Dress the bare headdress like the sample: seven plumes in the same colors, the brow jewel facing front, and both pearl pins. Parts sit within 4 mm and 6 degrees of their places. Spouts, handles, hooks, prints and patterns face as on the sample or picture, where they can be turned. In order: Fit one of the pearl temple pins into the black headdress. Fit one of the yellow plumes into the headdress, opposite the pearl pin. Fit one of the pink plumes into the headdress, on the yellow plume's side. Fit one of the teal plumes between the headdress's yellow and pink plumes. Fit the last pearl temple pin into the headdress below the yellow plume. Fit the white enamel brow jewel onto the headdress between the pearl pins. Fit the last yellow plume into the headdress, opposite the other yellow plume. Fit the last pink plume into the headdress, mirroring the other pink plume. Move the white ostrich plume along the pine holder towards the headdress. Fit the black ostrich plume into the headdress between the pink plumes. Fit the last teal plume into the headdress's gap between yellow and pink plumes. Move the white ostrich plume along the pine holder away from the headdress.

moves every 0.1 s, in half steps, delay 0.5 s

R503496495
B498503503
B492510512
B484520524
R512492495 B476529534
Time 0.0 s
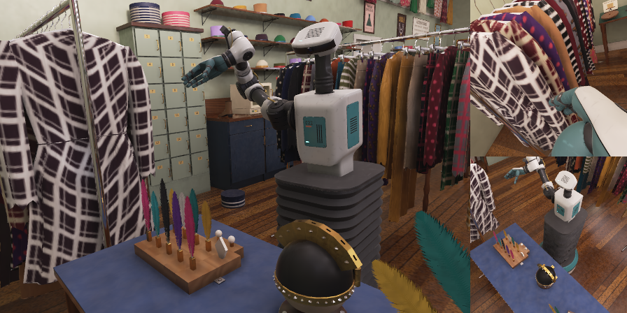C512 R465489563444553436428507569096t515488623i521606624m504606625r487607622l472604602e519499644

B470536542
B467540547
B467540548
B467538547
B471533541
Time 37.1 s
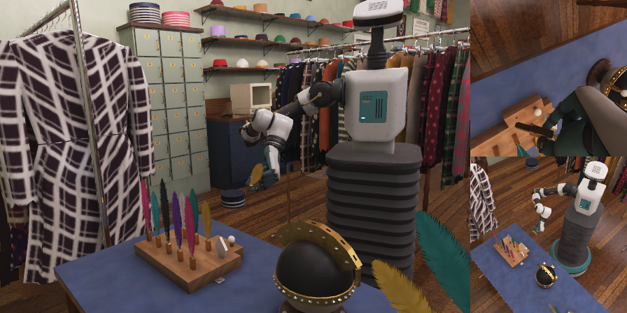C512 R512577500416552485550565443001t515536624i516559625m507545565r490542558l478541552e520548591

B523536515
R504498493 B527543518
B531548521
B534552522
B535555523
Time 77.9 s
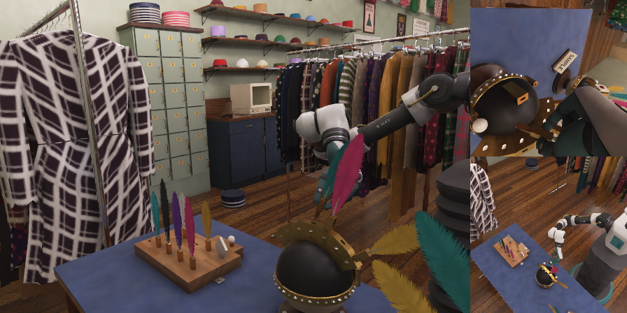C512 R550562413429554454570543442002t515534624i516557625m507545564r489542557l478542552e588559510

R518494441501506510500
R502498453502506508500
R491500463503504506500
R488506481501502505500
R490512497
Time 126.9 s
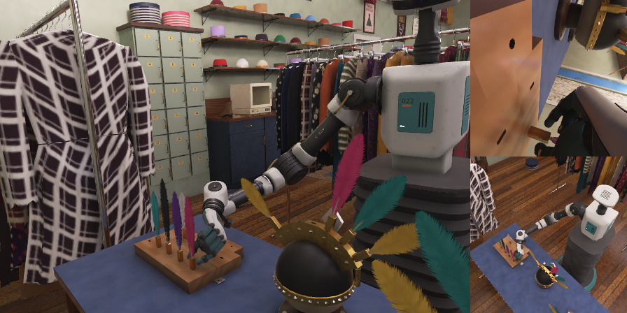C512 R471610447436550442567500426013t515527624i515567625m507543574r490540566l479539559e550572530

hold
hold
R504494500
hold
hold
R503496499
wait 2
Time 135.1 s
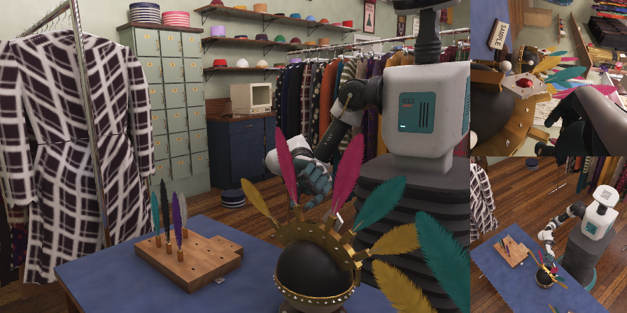C512 R536563416445547431566474429013t515527624i515567625m507544567r490542559l478541554e564582529

R436548558510498503500r500500502l501500501
R433548556508498502500m500501502
R431546555508500502500l501500501
R428544557507500504500l500499501
R427540559507500504500
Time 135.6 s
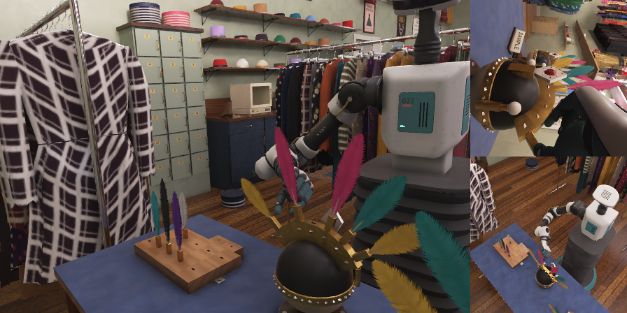C512 R527573432448551432570479431014t515526625i515568626m506542572r490541564l478540557e558568550

R428540565507500504500l500499501
R430536566504500505500
R431536571504500505500
R433532572504500505500
R435532576504500505500
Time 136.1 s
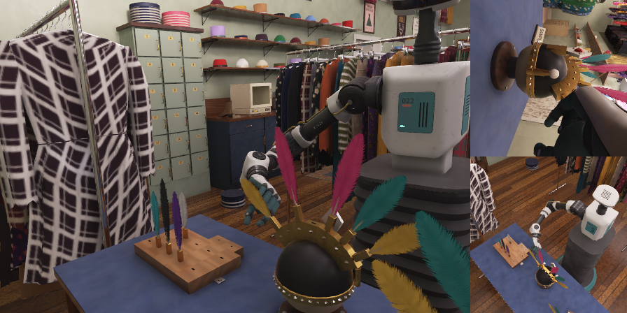C512 R509586447447554435571486431014t515526625i515568626m506543574r490541566l478540559e555557560

R439532578501502505500
R440532581501502505500
R442530580501502505500
R439526578502504508500
R436524571502506508500
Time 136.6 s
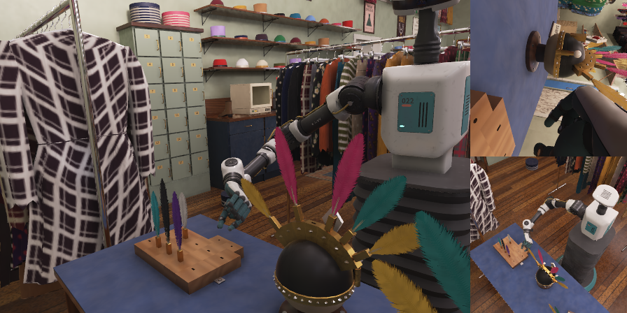C512 R490596466446555437572491431014t515526625i515567626m506543574r490541566l478539559e552550563

R437520556504508509500
R443516539502508508500
R458512517501506505500
R471510502502504504500
R482510492
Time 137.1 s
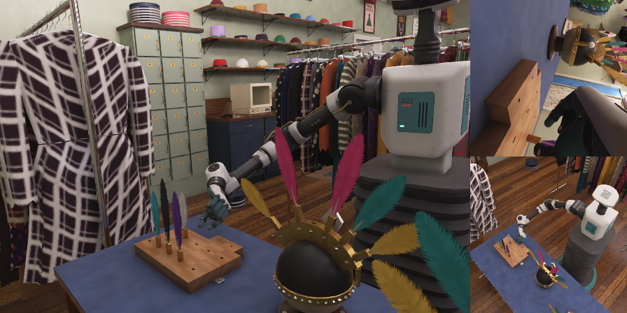C512 R473604488442552438571496429014t515526625i515567626m506543574r490541566l478539559e551552561

R486508488
R489506487
R491504488
hold
R502498497
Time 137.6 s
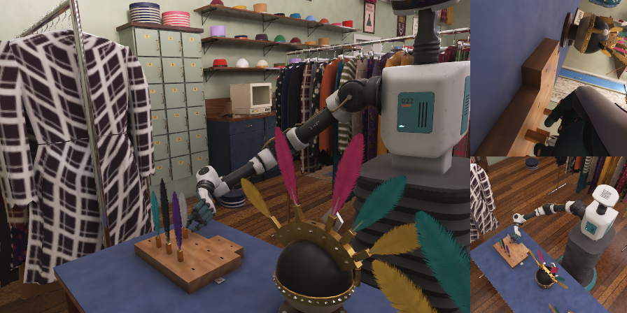C512 R461608495436550442567500426014t515526625i515567626m506543574r490541566l478539559e547558551

hold
hold
R502494501t500506500i501493500
R500492500
Rt500506500i501493500
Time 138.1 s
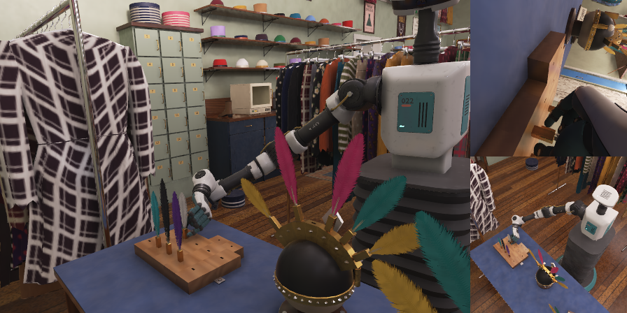C512 R458611492436550442567500426014t515526625i515567626m506543574r490541566l478539559e544560544

Rt500506500i501493500
Rt500505500i501493500
Rt500502499i500497499
Rt500506498i500493497m500500499r500500499l501500499
R503494499t500508497i501491496m500500497r500500497l501500497
R503482499
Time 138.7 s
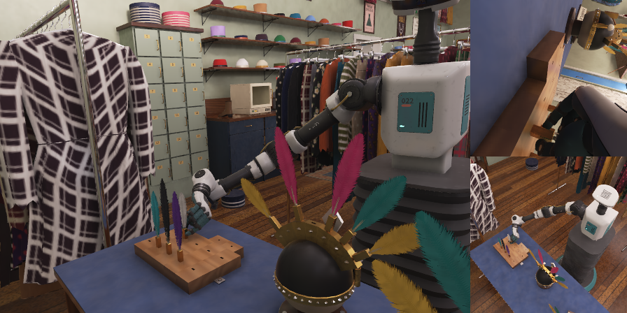C512 R458610492436550442567500426004t515533625i516560626m506543574r490541566l478539559e544560544

R503466499t500509498m500500497r500500497
R504456500i501492498m500500497r500500497l501501498
R506456497m500500497l501501498
R512466486
R523474472t501508497m500500497r500500497l500500498
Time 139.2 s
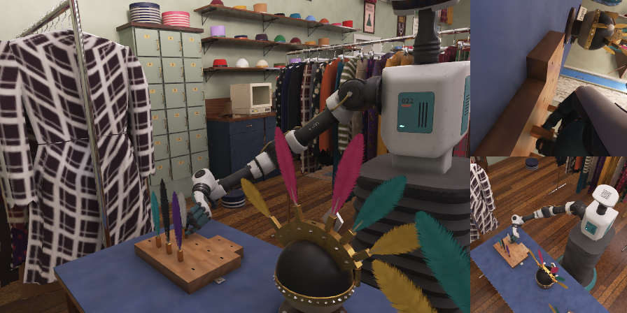C512 R458610492436550442567500426002t515534625i516558626m506543572r490541564l479539557e544560544

R542480451
R558480436
R566488430m500501498r500501499l500501499
R565494436
R555500449497500501500
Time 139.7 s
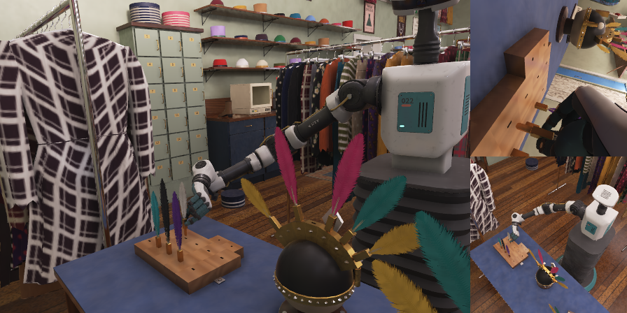C512 R460601489436550442567500426001t515535625i516558626m506544568r490541560l479540554e546555552

R544504460m500500499r499501499
R527512477
R514518487
R505512496
hold
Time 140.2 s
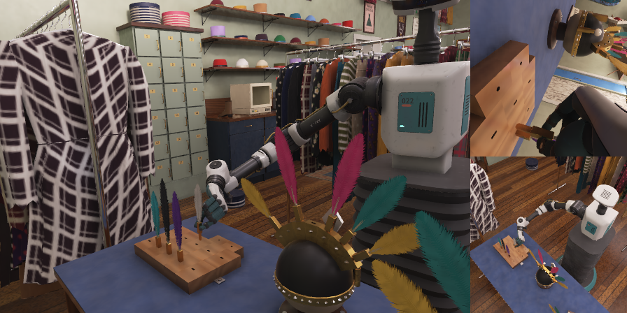C512 R474599474436550442567501426001t515535624i516558626m506545565r490541558l479541552e550554559

hold
R501498498500496496500
R499500497500492493500
R499504497499494495500
R501504498499498497500
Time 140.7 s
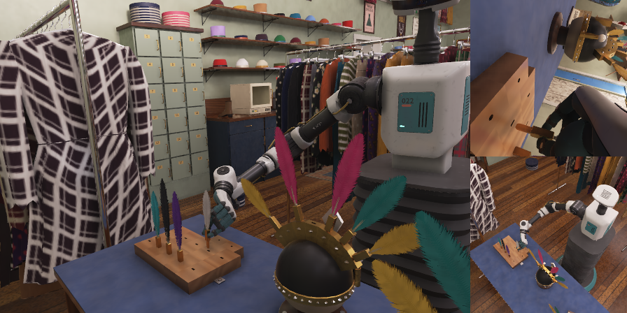C512 R478602470436550442567500426001t515535624i516558626m506545565r490542557l478541552e553558558

R503502499
R503502499
R503506499
R503506499
R503504499
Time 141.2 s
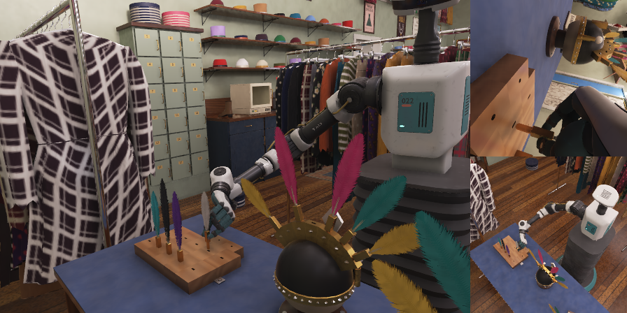C512 R478604470440552439570497428001t515535624i516558626m506545565r490542557l478541552e553560555

hold
hold
hold
R501500498
R501506498
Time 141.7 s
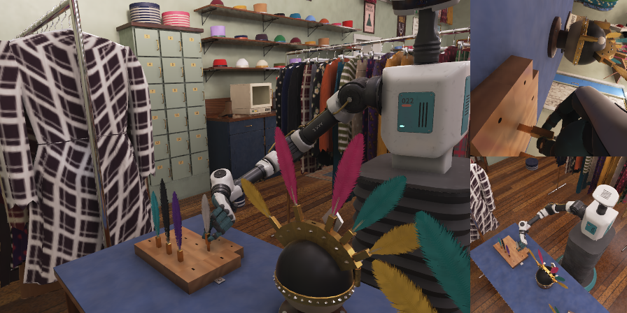C512 R478605470440552439570497428001t515535624i516558626m506545565r490542557l478541552e553561554

R503510499
R502510501
R501510498
R501508498
R503506499
R502504501
hold
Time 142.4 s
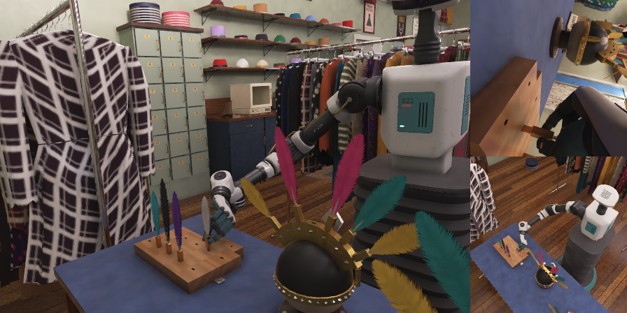C512 R478607470440552439569497428001t515535624i516558626m506545565r490542557l478541552e554562553

R501500498t502507498
hold
hold
hold
Rt501504499i501496499
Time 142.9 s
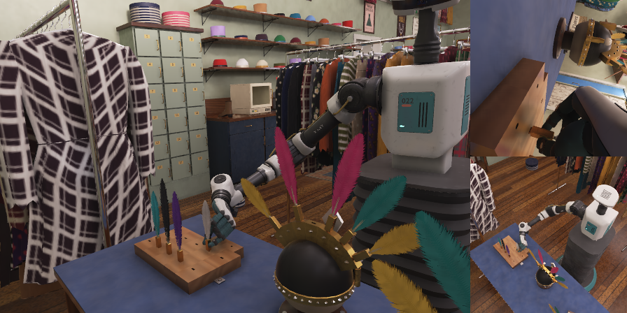C512 R478610470440552439570497428001t515535624i516558626m506545565r490542557l478541552e554564551

Rt499500500i500501500
Rt500498500i500502500
R504496500t500496500i499504500
R511490509t500491500i499509499m500500502r500500502l500500502
R518482517m500499505l500500503
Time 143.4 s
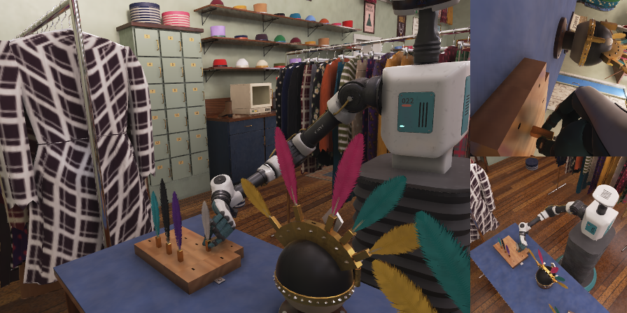C512 R478610470440552439570497428001t516535624i516557626m506545565r490542557l478541552e554564551

R517482523t500496500i500505500m500500504r500499506l500499503
R513486530500498500500m500499507l500500503
R494492543t500501500r500499504l501498503
R475498551502498501500r500499503l501499503
R458500541502500501500m500500502r500500502l501499503
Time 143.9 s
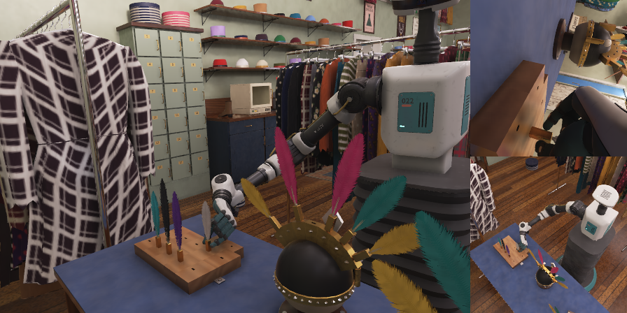C512 R479610471440552439569497428011t515528624i515564625m506545566r490542559l478541553e555564553

R446498522501502503500
R434498499501504503500r500500501
R427498483501504503500
R430496478501504503500
R442496480501506503500
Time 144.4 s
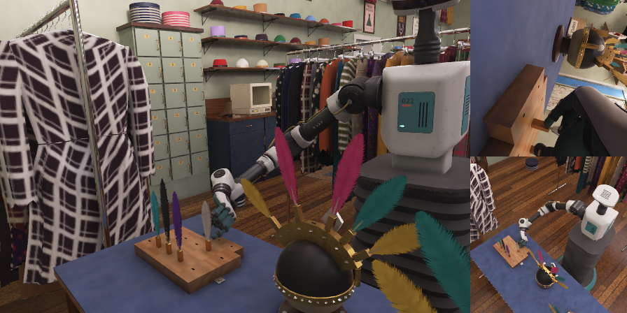C512 R476608482440552439570497429014t515526624i515567626m507543573r490540565l479539559e553557558

R457494475
R472492465
R483494458501502503500
R486498460
R489502471
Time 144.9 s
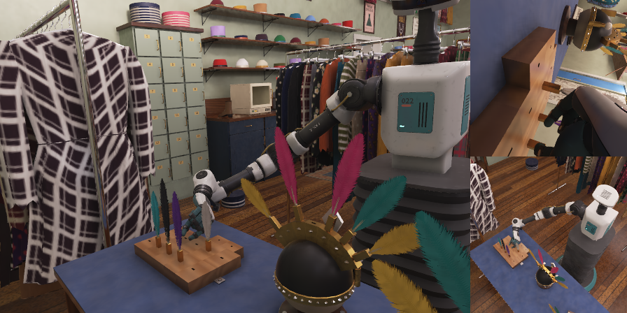C512 R460608480437550441568499427014t515526624i515567626m507543574r490540566l479539560e546562543

R489502482
R492504491
R493504492
R495502493
R497500494
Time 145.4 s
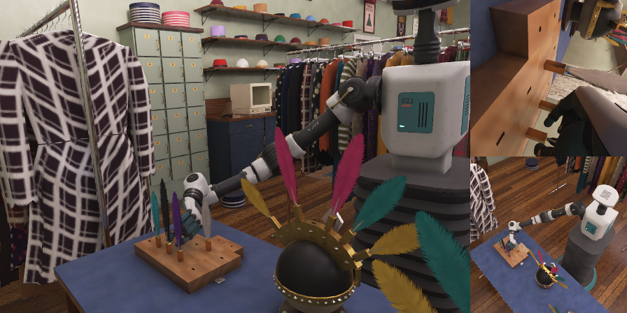C512 R452608471435550442567500426014t515526624i515567626m507543574r490540566l479539560e540562530

R500498496
hold
hold
hold
hold
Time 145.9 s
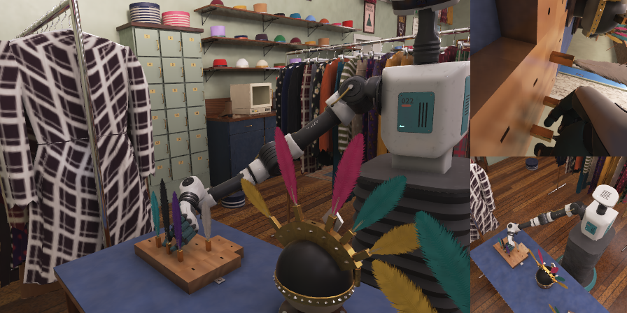C512 R449610469435550442567500426014t515526624i515567626m507543574r490540566l479539560e536560522

hold
R506494501
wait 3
Rt500505500i500494500
hold
Rt500505500i500493500
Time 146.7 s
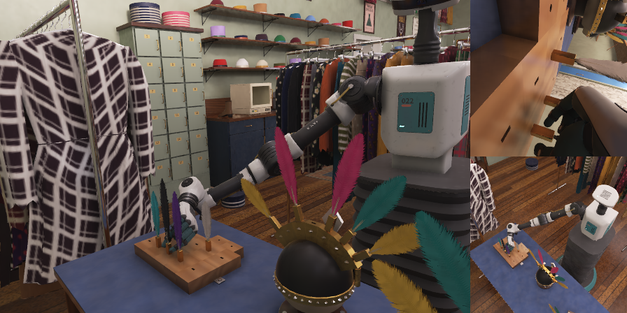C512 R449610468435550442567500426014t515526624i515567626m507543574r490540566l479539560e535560521

Rt500504500i501493500
Rt500504500i501493500
Rt500504500i500498499
Rt500503499i500495498r500500499
R503494502t500507498i501491497m500500497r500500497l500500498
R503484502l501500497
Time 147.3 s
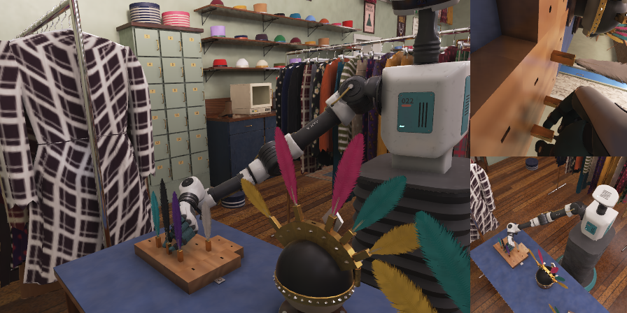C512 R449610468435550442567500425006t515531624i515562626m507543574r490540566l479539560e536560521

R504474500t501507498i502491498m500500497r500500497
R504466500m500500497r500500497l501501497
R506464501t500508498m500500497r500500497
R508466509i501492497m500500497r500500497l500500498
R513470521500498500500m500500497r500501497l500500498
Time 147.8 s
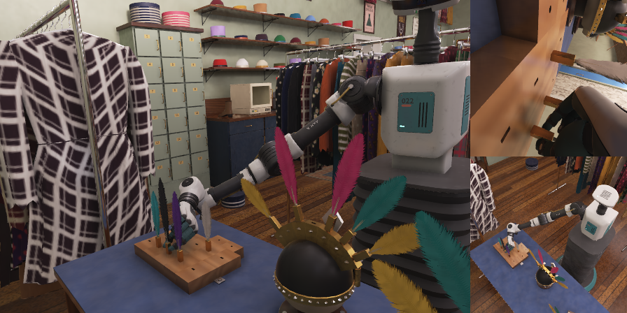C512 R449610468435550442567500425002t515533625i516558626m507543573r490540565l478539559e536560522

R525476540500494500500
R540478555500490500500t502507498m500500497r500501498l500501498
R558478559501486498500
R573476554500484496500
R582480534500482496500m500501499r500501499
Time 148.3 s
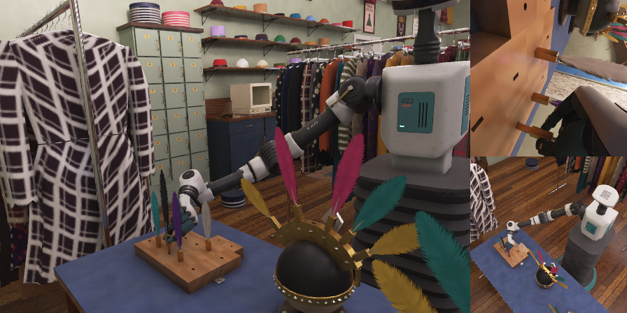C512 R450603470435550442567500426001t515534624i517557626m507543568r490540560l479540555e538560529

R586484511500482496500
R591488483503482495500
R594490462503484495500
R592488445502488497500
R586484434501492498500
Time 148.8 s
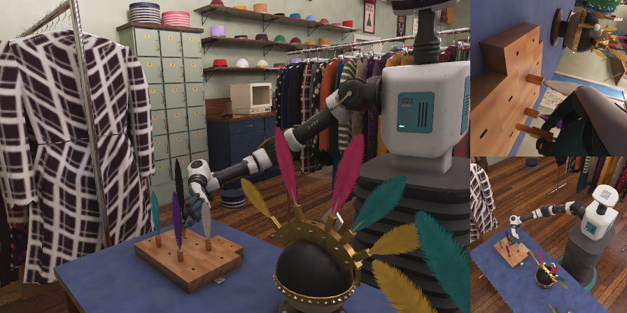C512 R461598482442551437573499432001t515534624i517556626m507544565r490541558l478541552e543557547

R581476427501494498500
R574470427
R573460426500496500500
R572456428
R571452430499498502500
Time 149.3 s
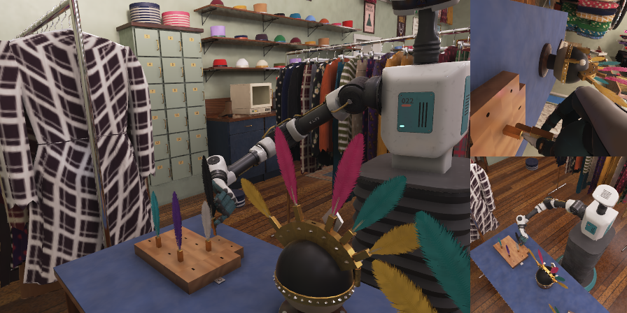C512 R485596476453555431582497443001t515534624i517556626m507545564r490542557l478541552e549548562

R571448430
R566448434499500502500
R564448438498502503500
R560452440498504503500
R557454441499506502500
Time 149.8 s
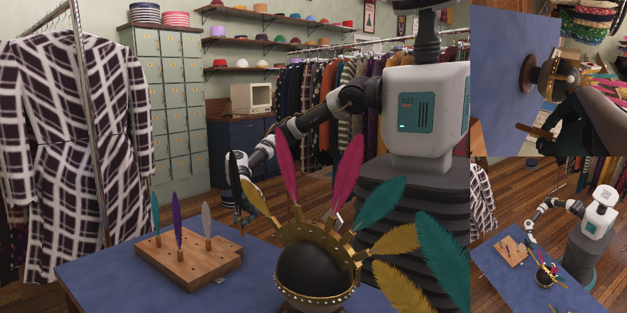C512 R504588457456556430584497446001t515534624i517556626m507545564r490542557l478541552e550547563

R557454438497506501500
R558454439497506501500
R564450433498506499500
R564446429498508499500
R558444427498510499500
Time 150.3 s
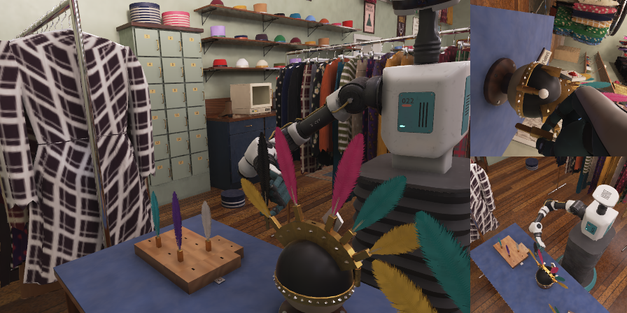C512 R523575439453553430583499444001t515534624i517556626m507545564r490542557l478541552e550557555

R550444430498512499500
R531450435500514500500
R511460442501516503500t502507498i501494498
R497474450501516503500
R491486460501514503500
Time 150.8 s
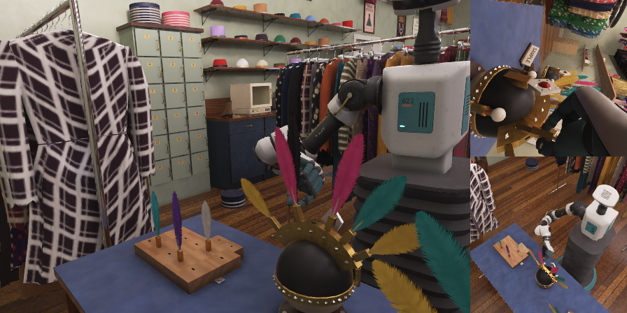C512 R536564424449552432579498439001t515534624i517556626m507545564r490542557l478541552e554573536

R491502476501510503500
R497512489
R499510497499502502500
R503502499
hold
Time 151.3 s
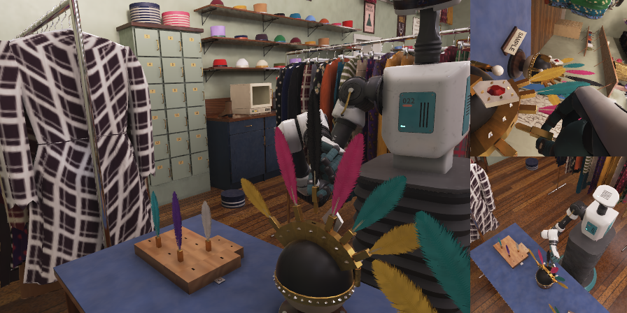C512 R542553408440551439571499429001t516534624i517556626m507545564r490542557l478541552e564584502

hold
hold
hold
hold
R501498498
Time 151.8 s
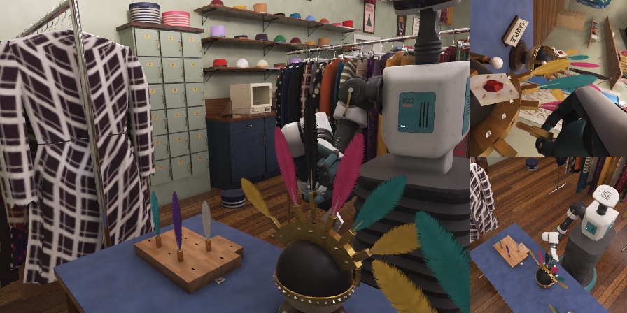C512 R540554404436550442567500426001t516534624i517556626m507545564r490542557l478541552e569585497

hold
hold
hold
R504500500499498506500
R505504499498498511500
R505506499499498509500
